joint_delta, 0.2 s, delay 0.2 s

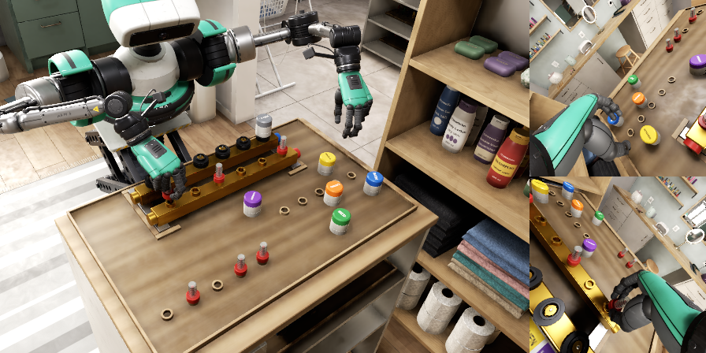R joints 130 67 -93 128 85 -72 44, 485 -152 966, 0 0 -100, 93 36 0, 18, tips 14 31 124, 24 61 124, 6 66 125, -10 44 56, -22 42 51. L joints 136 70 -97 98 97 -73 11, 575 307 1023, 0 -1 -100, -94 33 0, 47, tips 15 -16 124, 24 -78 125, 6 -78 125, -10 -40 66, -21 -39 59. Torso joints 132. Base. Camera 1216 -487 1707, -57 49 -66, 60 80 6

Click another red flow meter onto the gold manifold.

R488498494506483510510485t502527489i498490496m500483492r500500500l501500500 L500500500500500500500501t500500500i500500500m500499500r500500500l500500500 B500500500
